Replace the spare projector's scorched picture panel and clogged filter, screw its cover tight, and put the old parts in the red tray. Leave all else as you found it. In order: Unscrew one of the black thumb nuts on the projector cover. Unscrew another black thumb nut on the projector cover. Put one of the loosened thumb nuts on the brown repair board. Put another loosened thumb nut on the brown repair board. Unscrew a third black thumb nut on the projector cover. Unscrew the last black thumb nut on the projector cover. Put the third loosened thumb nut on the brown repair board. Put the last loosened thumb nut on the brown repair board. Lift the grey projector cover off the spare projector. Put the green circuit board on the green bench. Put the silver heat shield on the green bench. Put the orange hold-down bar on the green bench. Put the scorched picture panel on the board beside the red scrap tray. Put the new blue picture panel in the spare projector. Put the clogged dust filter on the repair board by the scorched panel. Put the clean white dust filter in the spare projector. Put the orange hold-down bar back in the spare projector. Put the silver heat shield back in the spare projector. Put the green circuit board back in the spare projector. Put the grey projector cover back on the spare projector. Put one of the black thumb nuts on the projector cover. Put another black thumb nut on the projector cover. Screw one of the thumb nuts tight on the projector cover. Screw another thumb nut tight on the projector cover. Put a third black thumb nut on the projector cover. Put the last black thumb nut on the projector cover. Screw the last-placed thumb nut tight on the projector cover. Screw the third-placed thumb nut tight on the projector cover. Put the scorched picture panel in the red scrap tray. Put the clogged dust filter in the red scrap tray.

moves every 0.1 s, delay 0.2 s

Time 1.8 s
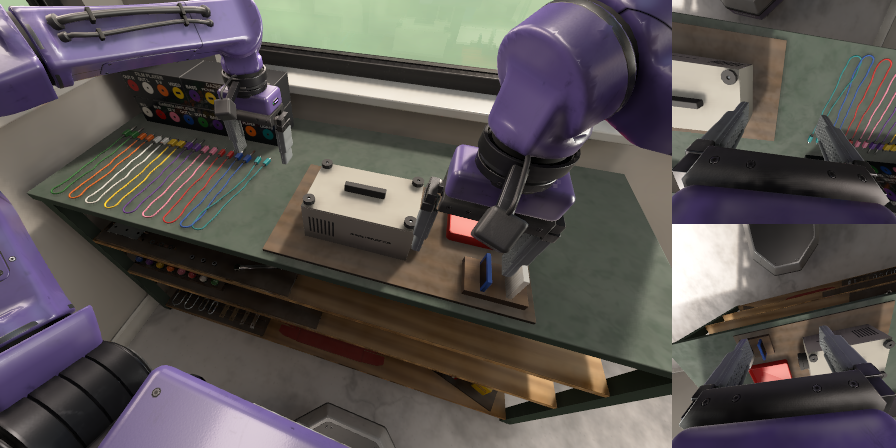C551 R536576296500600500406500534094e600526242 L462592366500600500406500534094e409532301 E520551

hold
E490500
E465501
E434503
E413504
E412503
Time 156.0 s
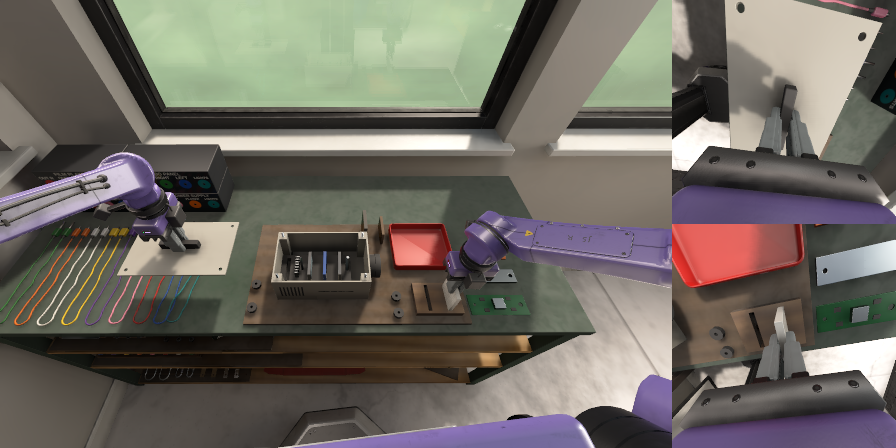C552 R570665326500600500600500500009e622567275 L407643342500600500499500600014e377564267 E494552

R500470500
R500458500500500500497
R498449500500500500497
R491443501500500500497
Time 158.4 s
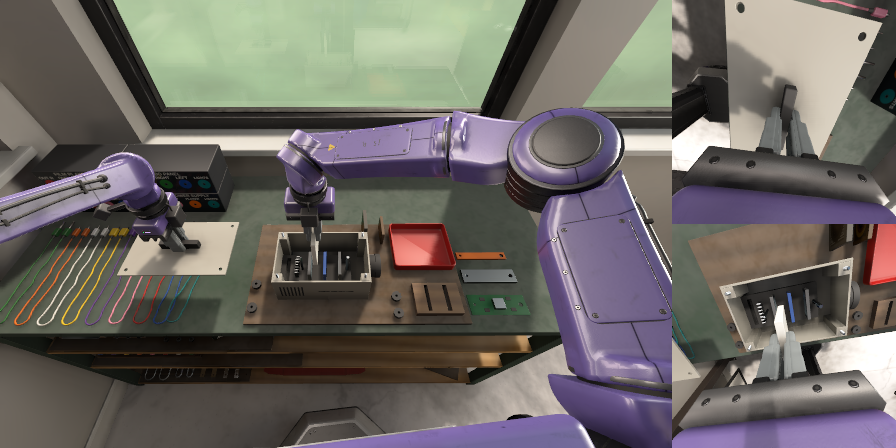C552 R480634343501600499600499500009e550556309 L407643342500600500499500600014e377564267 E494552

R472507501501500501497
R486504501501500501497
R494502501501500500497
R499500501500500500497
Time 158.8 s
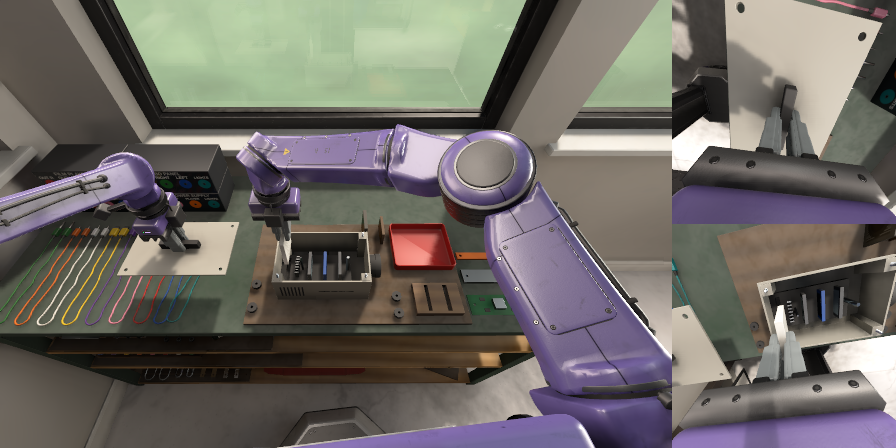C552 R467637344500600500600500500009e539561308 L407643342500600500499500600014e377564267 E494552

R500500501500500500497
R500500500500500500497
R500500500500500500497
R500500500500500500497
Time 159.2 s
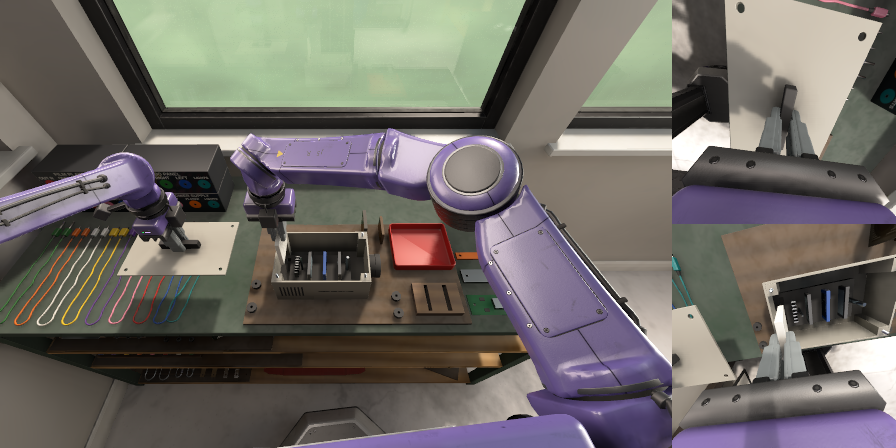C552 R465637345500600500600500500009e538561308 L407643342500600500499500600014e377564267 E494552

R501499500500500500497
R501499499500500500497
R501499499500500500497
R500500500500500500497
R500500500500500500497
R500504500500500500497
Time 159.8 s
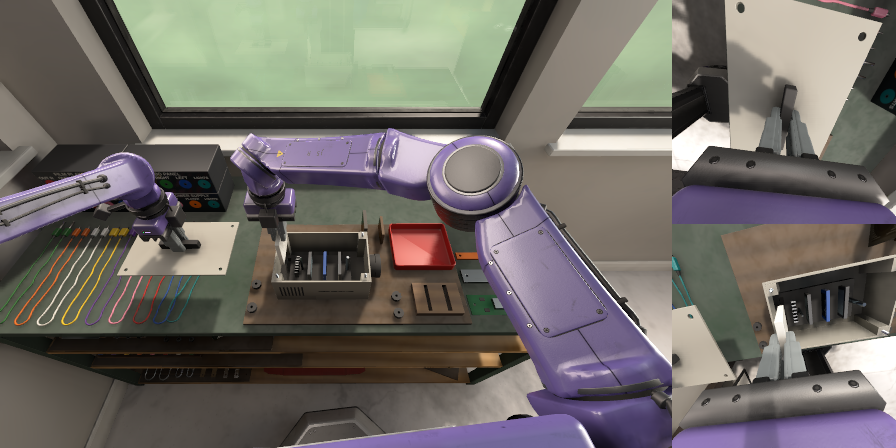C552 R465637345500600500600500500009e538561308 L407643342500600500499500600014e377564267 E494552

R500509499500500500497
R501521500500500500497
R501536500500500501497
R501545500500500501497
R501545500501500500497
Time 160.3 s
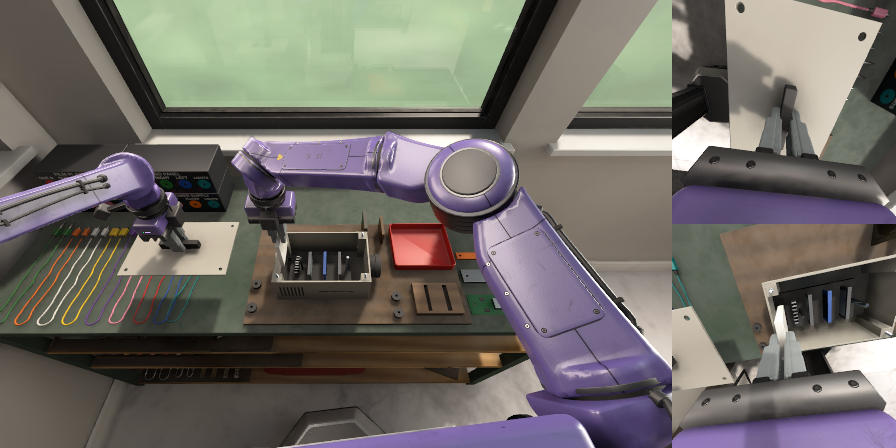C552 R465642345500600500600500500009e537565308 L407643342500600500499500600014e377564267 E494552

R500537500501500500497
R500527499501500500497
R500520499500500500497
R501517500500500500497
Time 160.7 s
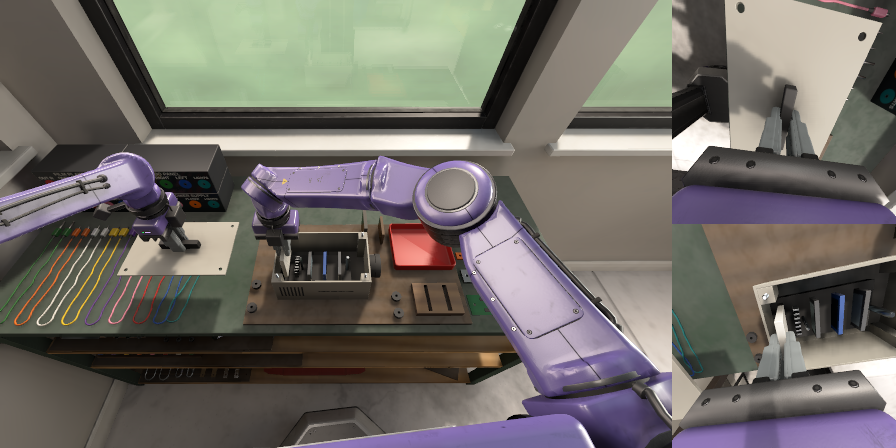C552 R465656344500600500600500500009e536573309 L407643342500600500499500600014e377564267 E494552

R500516499500500500497
R501516500
R501514500500500500497
R501511500500500500497
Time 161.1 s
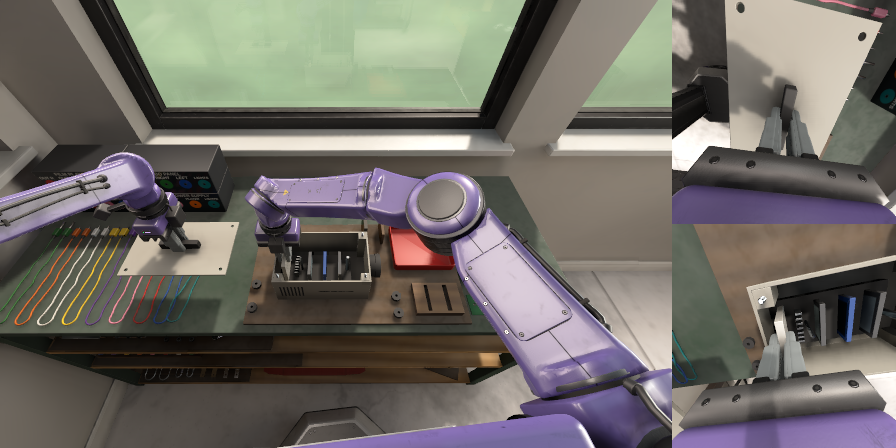C552 R465661345500600500600500500009e535576309 L407643342500600500499500600014e377564267 E494552

hold
hold
hold
hold
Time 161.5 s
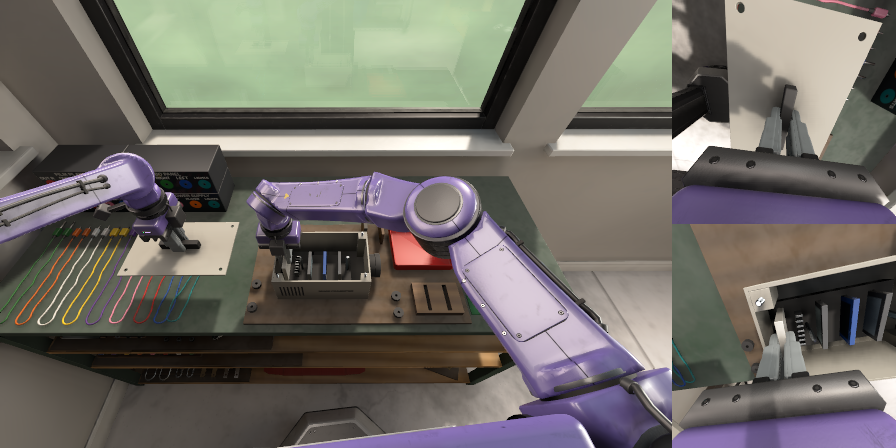C552 R465663345500600500600500500009e534577309 L407643342500600500499500600014e377564268 E494552

R500504499
R500501499500500500510
R500501499500500500507
R500499500500500500500
hold
R501497500
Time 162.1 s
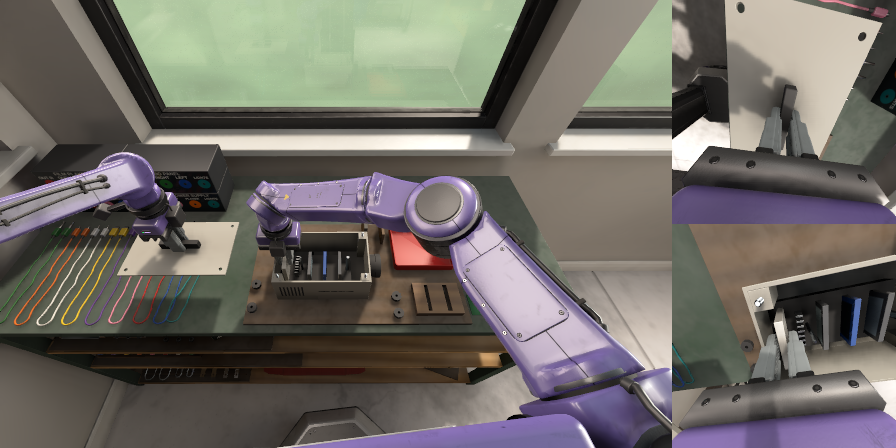C552 R465663344500600500600500500016e535576308 L407643342500600500499500600014e377564267 E494552

R500493500
R501485500500499500500
R502471500500496500500
R507460500500493500503
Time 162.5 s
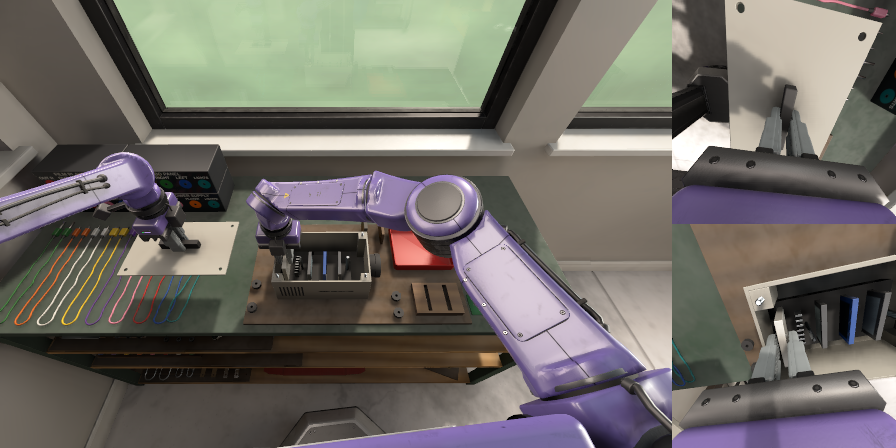C552 R465661344500600500600500501016e535575309 L407643342500600500499500600014e377564267 E494552

R521465502500487500500
R537479504500482500500
R553493506499479500500
R562500508499478500503
